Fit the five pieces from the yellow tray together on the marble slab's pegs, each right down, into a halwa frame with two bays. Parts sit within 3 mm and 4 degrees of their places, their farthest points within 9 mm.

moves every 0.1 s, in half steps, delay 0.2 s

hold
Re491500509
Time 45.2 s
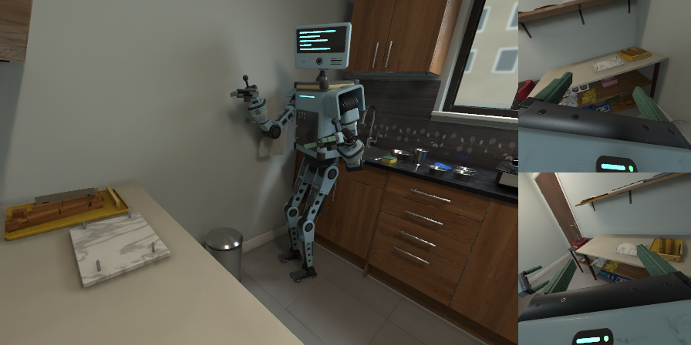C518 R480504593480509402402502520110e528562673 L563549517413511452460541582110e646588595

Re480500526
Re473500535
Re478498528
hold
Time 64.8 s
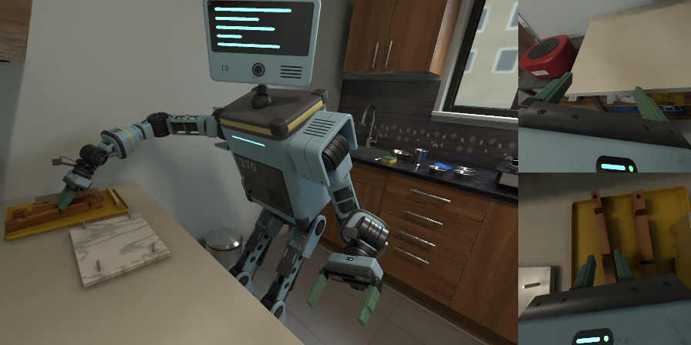C518 R325612453461579452423500564034e389545538 L545602347443541429442541570110e595607456

R495512493
hold
hold
R500500500500500500474
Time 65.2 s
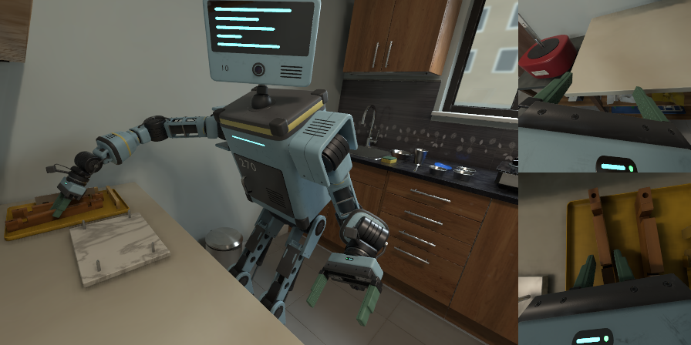C518 R323616450461579452423500564034e388547535 L545602347443541429442541570110e595607456

hold
hold
R500500500
R500498500
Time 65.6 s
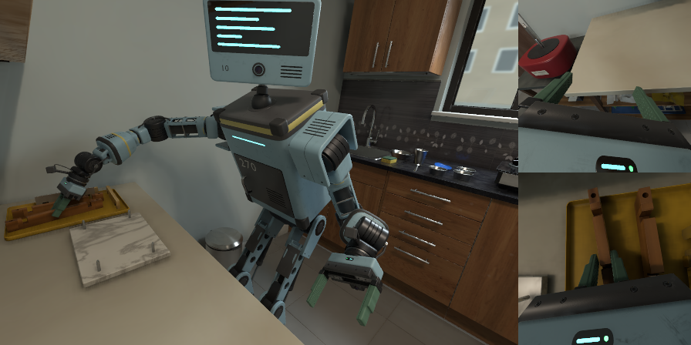C518 R323616450461579452423500564018e388547535 L545602347443541429442541570110e595607456

R500482500
R500462500
R500436500e500466514
R504418499500498500500
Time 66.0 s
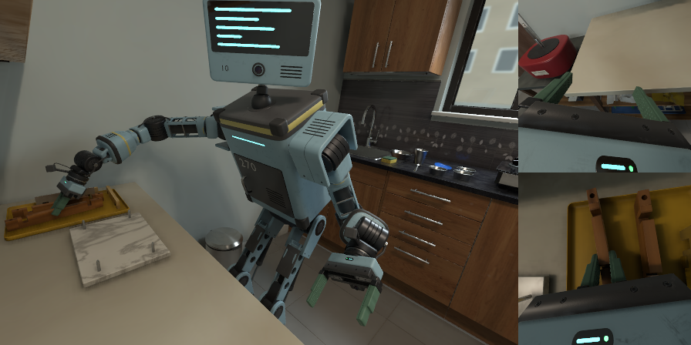C518 R323612450461579452423500564018e388545536 L545602347443541429442541570110e595607456

R520412487500488500500
R536424472500478500500
R549454462502468500500
R556482457500464500500
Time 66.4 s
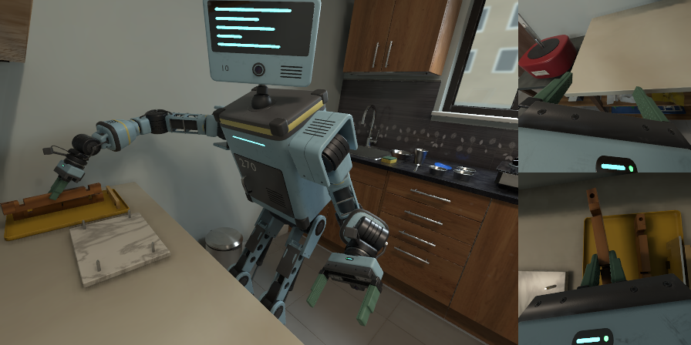C518 R327595448465579449418500557018e388538539 L545602347443541429442541570110e595607456

R560498454500462498500
R560500454500462498500
R561502454500462500500
R560504456500462500500e496502476
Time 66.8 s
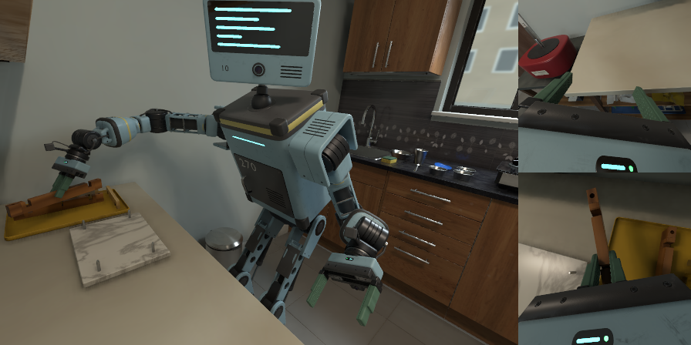C518 R340593438480579442405500532018e388539537 L545602347443541429442541570110e595607456

R560502456500462500500
R558500456500462500500
R560502458500460498500
R560502458500462498500
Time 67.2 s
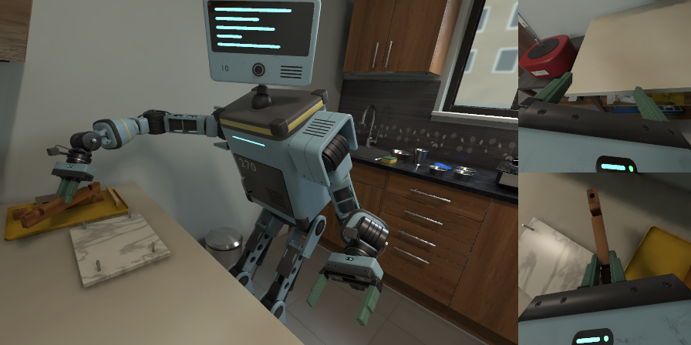C518 R353593428497579439400499504018e387540531 L545602347443541429442541570110e595607456

R560502458500462500500
R560502458500462500500
R558502460500462500500
R558502460500462500500
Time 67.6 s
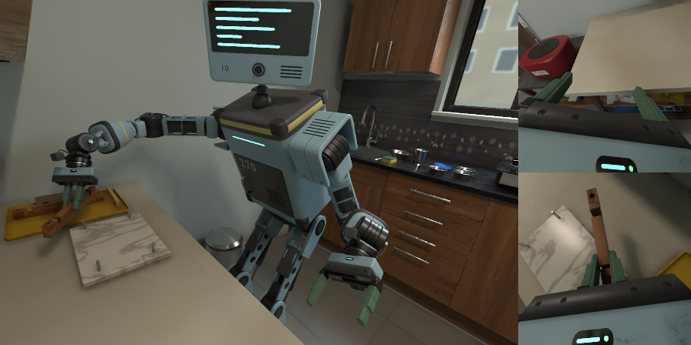C518 R366594419515579441403500475018e387543523 L545602347443541429442541570110e595607456

R558502460502462500500
R558502460502464500500
R555502463500466500500
R546506470500470500500e509502452
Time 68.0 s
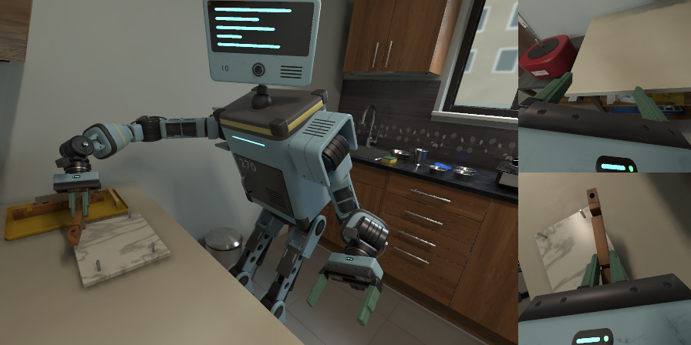C518 R379594411531580448414500448018e388545512 L545602347443541429442541570110e595607456

R533512479500478498500
R520516487500486500500
R509518494
R502512500
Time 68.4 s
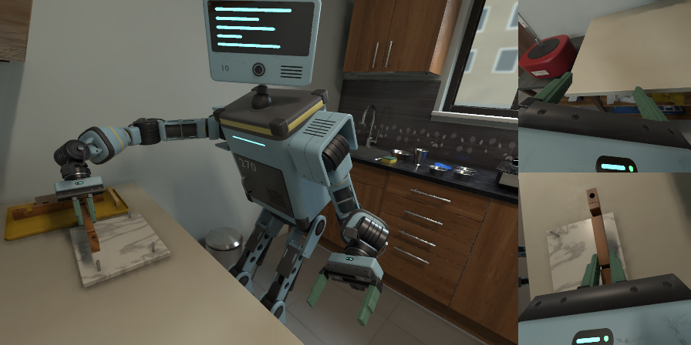C518 R387597406540580455425500434018e390546504 L545602347443541429442541570110e595607456

hold
R500502500
hold
hold
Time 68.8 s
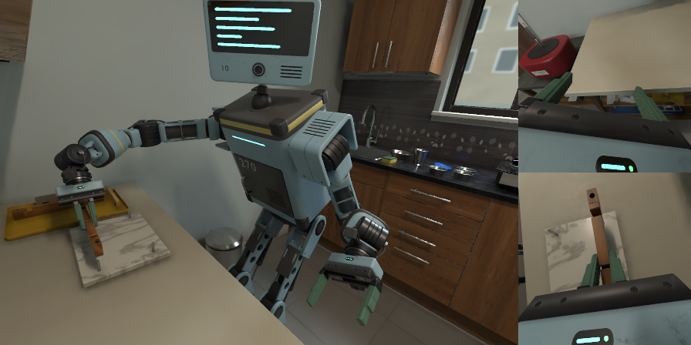C518 R387599406540580455425500434018e390547503 L545602347443541429442541570110e595607456

R500500500
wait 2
R494512503498500500500
R490524504
R490526504498500500500
R498522500
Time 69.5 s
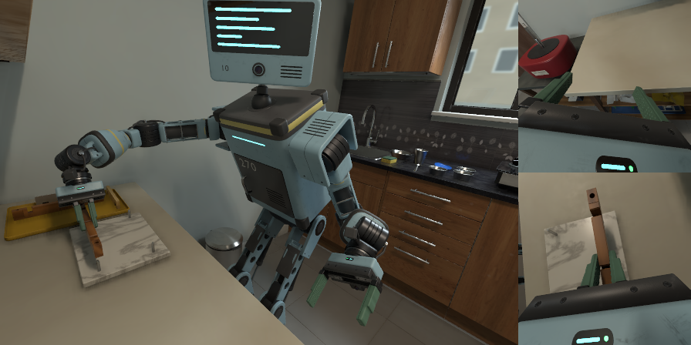C518 R386601406540580454425499434018e390549504 L545602347443541429442541570110e595607456

R500522500
R500522500
R500524500
R500528500
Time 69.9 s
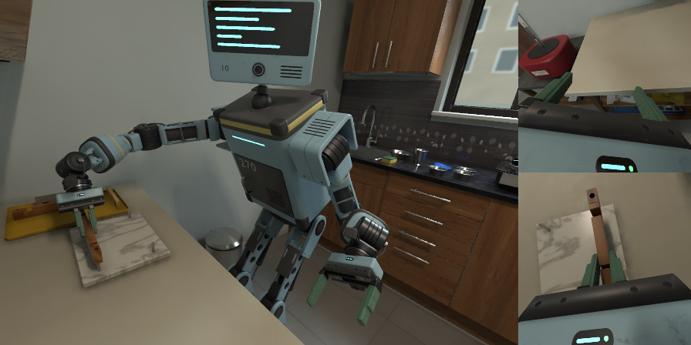C518 R386606406540579453425499434018e391552503 L545602347443541429442541570110e595607456

R500528500500500500500
R500526500
R500520500
R500512500
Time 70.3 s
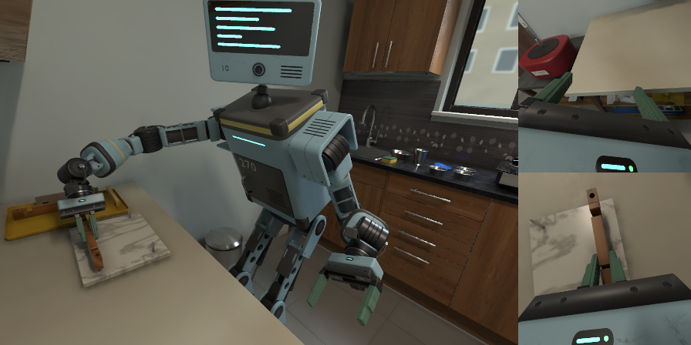C518 R386611406540579453425499434018e392554503 L545602347443541429442541570110e595607456

R498508500
hold
hold
hold
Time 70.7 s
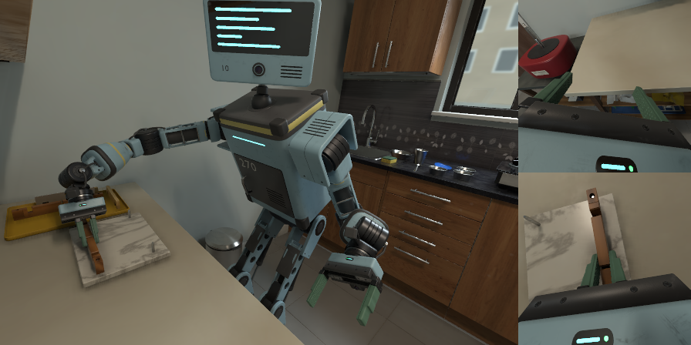C518 R386613406540579453425499434018e392555502 L545602347443541429442541570110e595607456

R498500500
hold
hold
hold
R500500500
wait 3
R500500500500500500516
hold
hold
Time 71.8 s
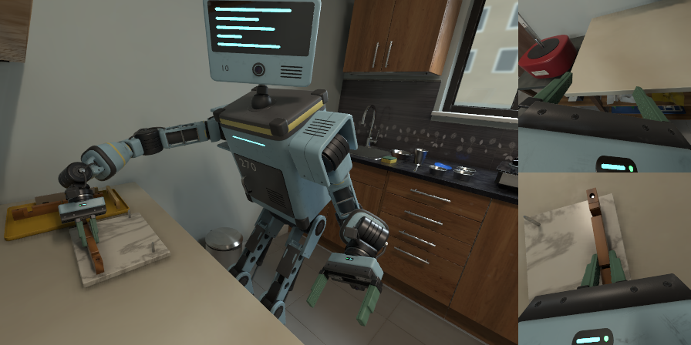C518 R386613406540579453425499434019e392555502 L545602347443541429442541570110e595607456

hold
R500496500
R500484500
R498464500
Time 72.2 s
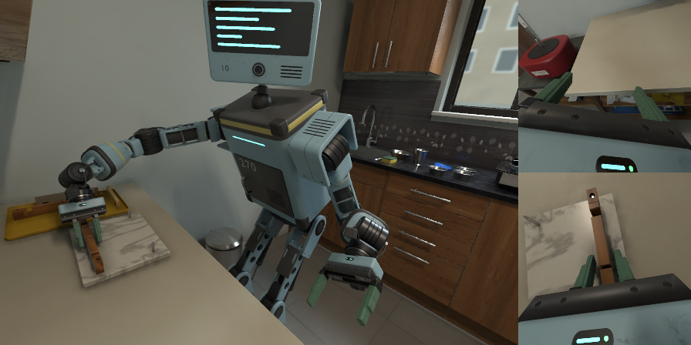C518 R386613406540579453425499434034e392555502 L545602347443541429442541570110e595607456

R493438505500504500500
R486424514500510500500
R467440534500522500500
R451464550500532500500
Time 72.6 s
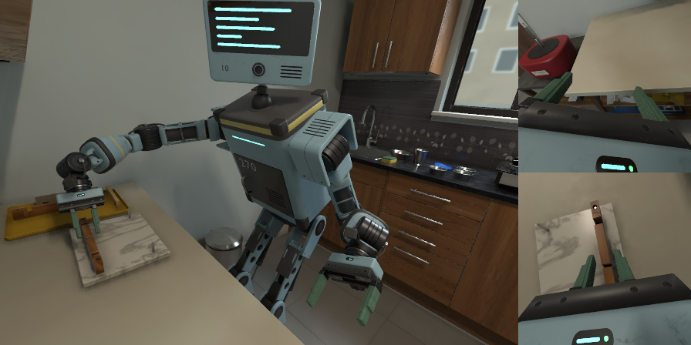C518 R384601407538579452422499437034e390549506 L545602347443541429442541570110e595607456

R445488559500538500500
R443498560500538500500
R443504560500538498500
R442504558498538500500e500488565
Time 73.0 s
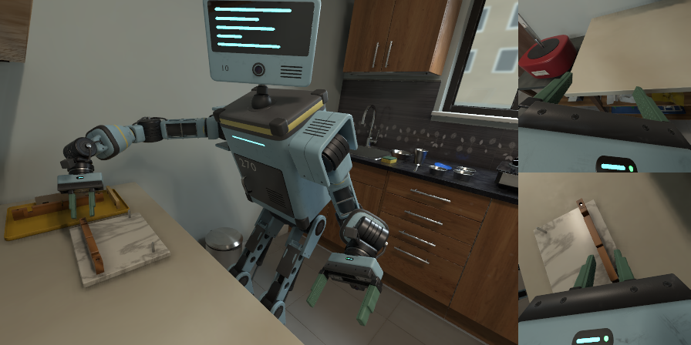C518 R373596419524579444409499460034e387546522 L545602347443541429442541570110e595607456

R443506560500538500500e504486562
R443504560500538500500e507490560
R441504562500538500500e509492557
R441506562500538500500e508490549
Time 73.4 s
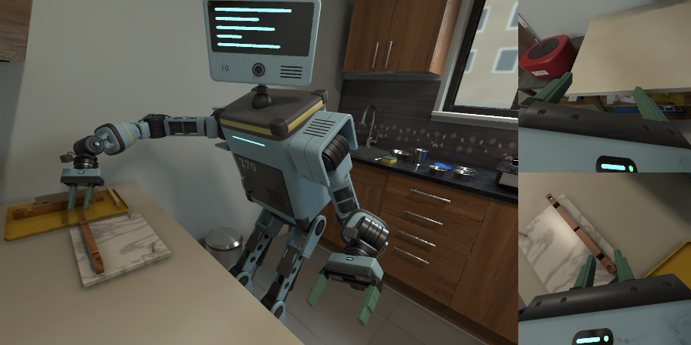C518 R360597432507578438401499488034e388543536 L545602347443541429442541570110e595607456

R441504562500540500500
R443504562500540500500
R443504562500538500500
R441504564500538500500
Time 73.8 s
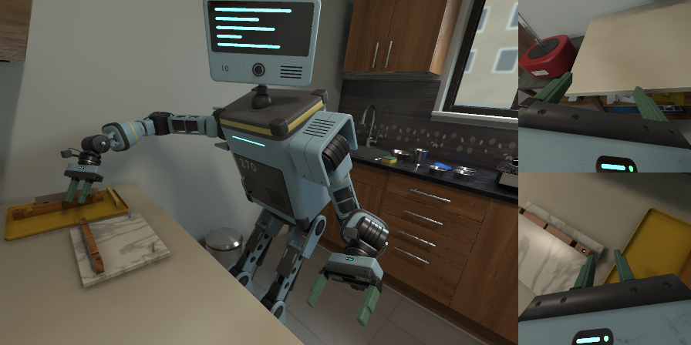C518 R347598446489578439401500517034e390542546 L545602347443541429442541570110e595607456

R441504564500538500500
R443504564500538502500
R443504564500538502500
R443504564498538500500
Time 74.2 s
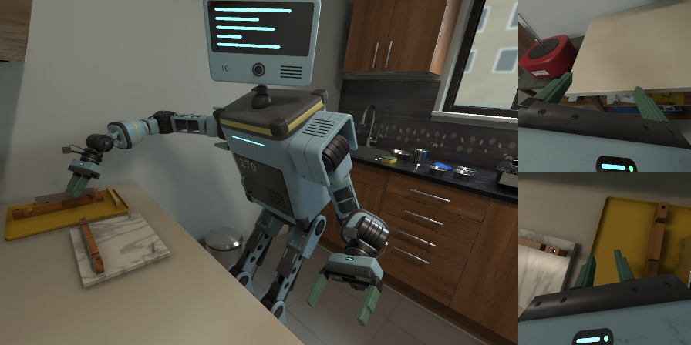C518 R334599459472578444410500544034e392541553 L545602347443541429442541570110e595607456

R447508559500536500500
R453512550500530500500
R467518532500520500500e500498498
R479520518500512500500
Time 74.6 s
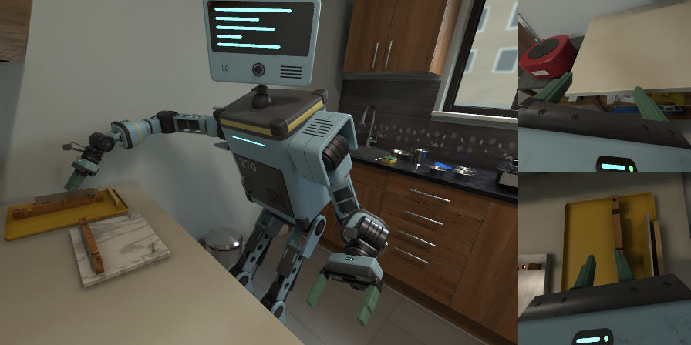C518 R323601472459578453425500566034e394542556 L545602347443541429442541570110e595607456

R488516504500506502500
R494514499
R497506496
hold
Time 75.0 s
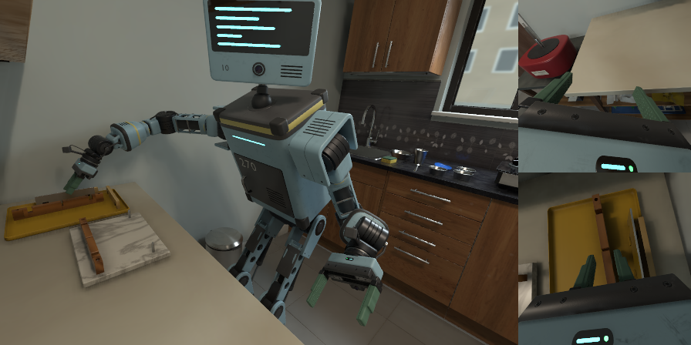C518 R319604474456578455429500570034e393542555 L545602347443541429442541570110e595607456

hold
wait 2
R493512493
R486524486502500498500
R483532480
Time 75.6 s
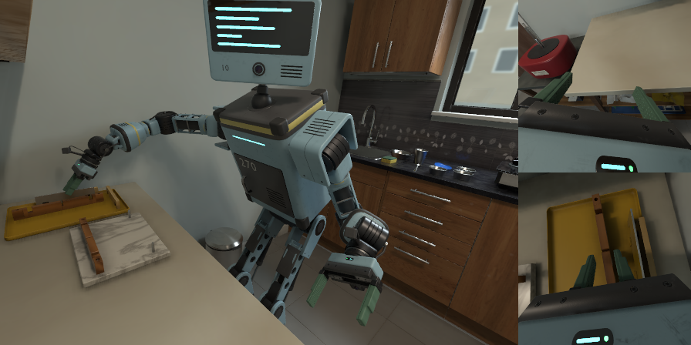C518 R319605473456577455429500570034e393543554 L545602347443541429442541570110e595607456

R480534479
R481538481
R481532483
R488522488
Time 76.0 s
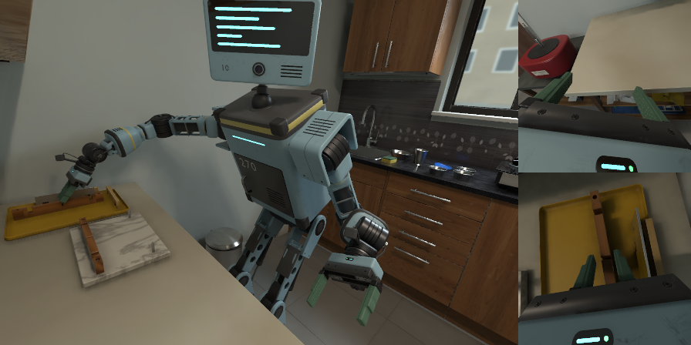C518 R315613469457578456429500570034e390546546 L545602347443541429442541570110e595607456

R493510493
hold
hold
R500500500500500502474
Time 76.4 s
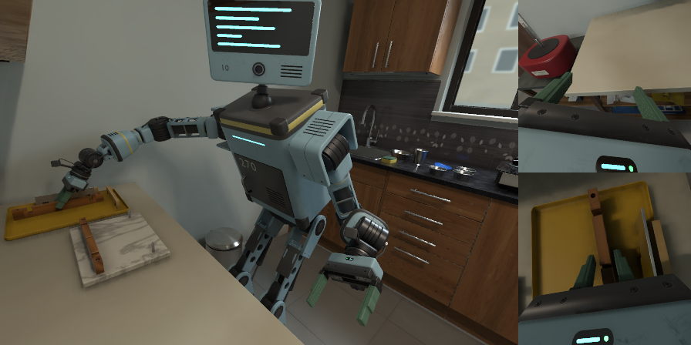C518 R313616467456578456429500570034e390548542 L545602347443541429442541570110e595607456

hold
hold
hold
R500498498
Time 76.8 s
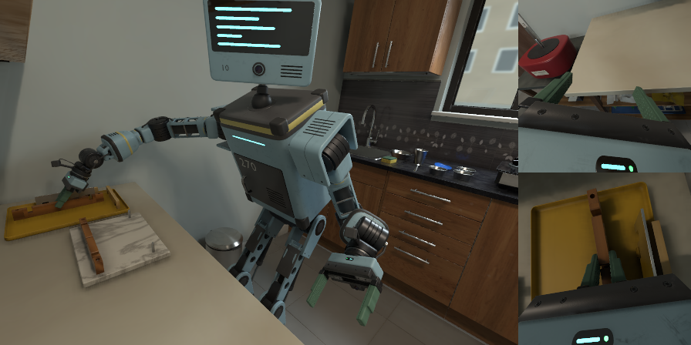C518 R313616467456578456429500570018e390548542 L545602347443541429442541570110e595607456

R500484500
R500464500
R502438500
R506420499
R523414490500490498500
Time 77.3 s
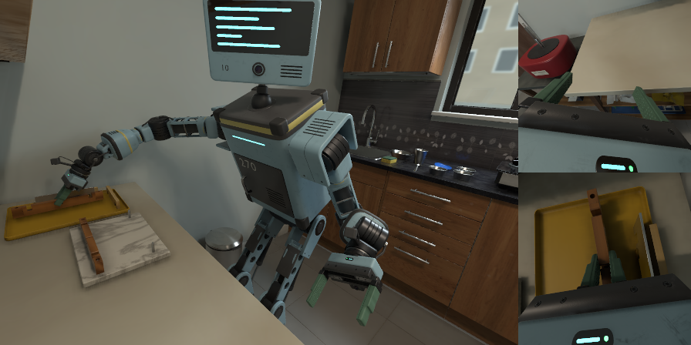C518 R313611467456578456429500570018e390545544 L545602347443541429442541570110e595607456

R546422481500480498500e506468527
R564450472500472500500e506474525
R578480465500466500500
R585498464500462500500
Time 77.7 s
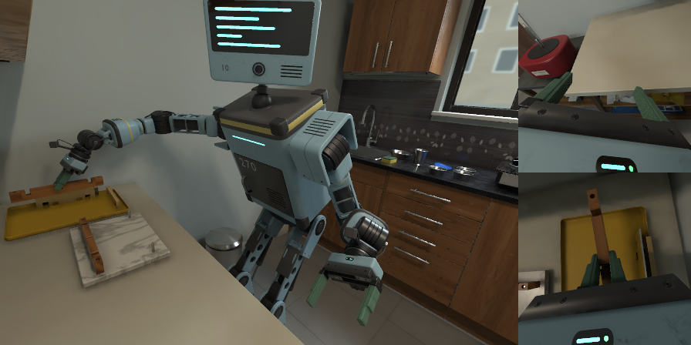C518 R320594464460578452422500563018e391539550 L545602347443541429442541570110e595607456

R585500464500462500500
R585504464500462498500
R583502464500462498500
R583502464498462500500
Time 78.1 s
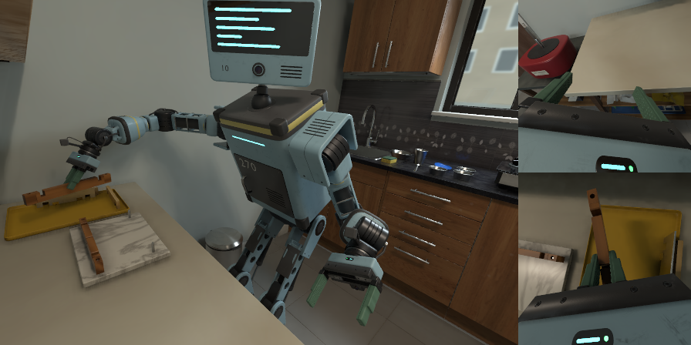C518 R338593457475578443408499539018e392539553 L545602347443541429442541570110e595607456

R586502466500462500500
R586502466500462498500
R586500466500462498500e496498490
R584504468500464500500e496500488
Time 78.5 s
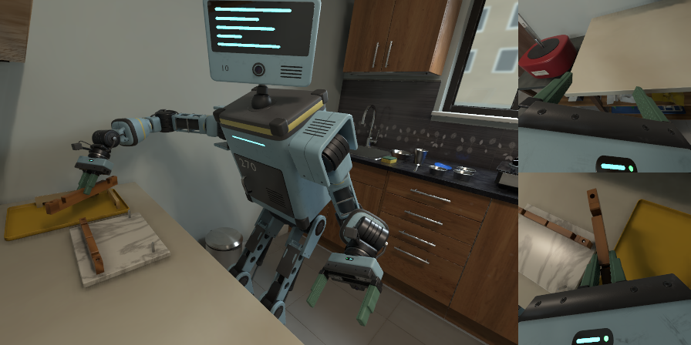C518 R357593449492578438401499512018e392541553 L545602347443541429442541570110e595607456

R584502468500464500500e493502481
R584502468500462498500e492502477
R586502468500462498500
R584500468498464500500
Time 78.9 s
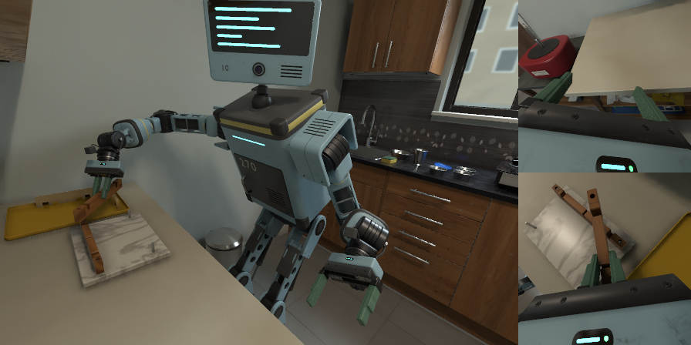C518 R375594442509578438401499484018e391541549 L545602347443541429442541570110e595607456

R584504470500462500500
R584500470500462500500
R582502469500464500500
R575504474500468500500
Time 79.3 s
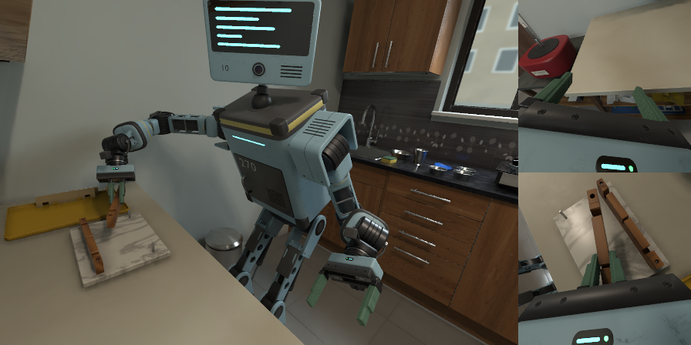C518 R394595436526578443410499457018e389542542 L545602347443541429442541570110e595607456

R565506477500472500500e493502459
R546512485500478500500e495500470
R527516490500488498500
R512516496500494498500
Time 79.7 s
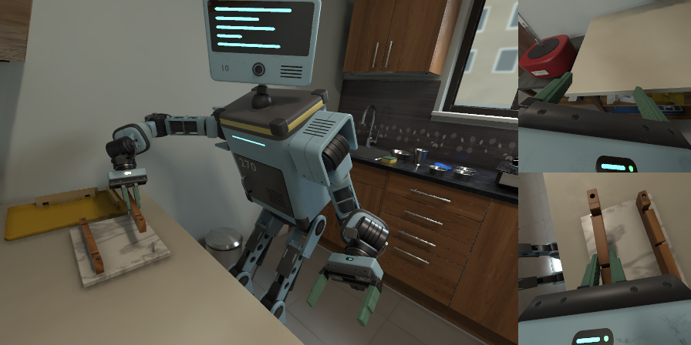C518 R410596430538578451422499437018e388543533 L545602347443541429442541570110e595607456

R504514499500498500500
hold
R500502500
hold
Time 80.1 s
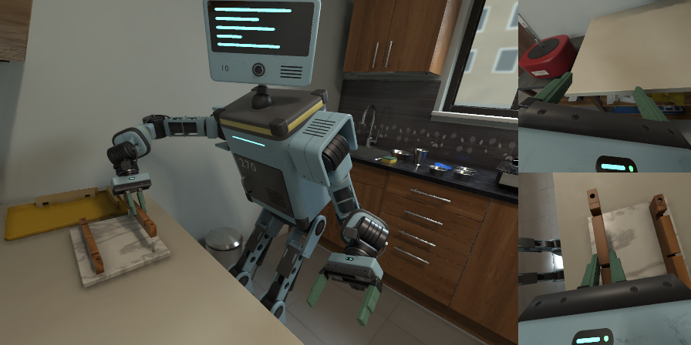C518 R412599429541578453425499434018e388545532 L545602347443541429442541570110e595607456

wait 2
R500512500500500502500
R502524500500502502500
R502528500
R500524500
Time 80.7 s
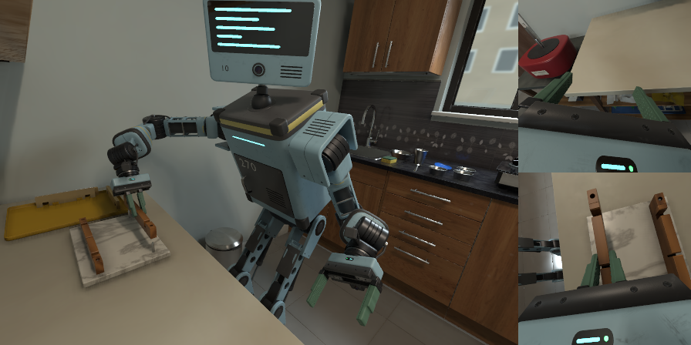C518 R412601429540578453425498434018e388546532 L545602347443541429442541570110e595607456

R500520498
R500520498
R500526500
R500528500
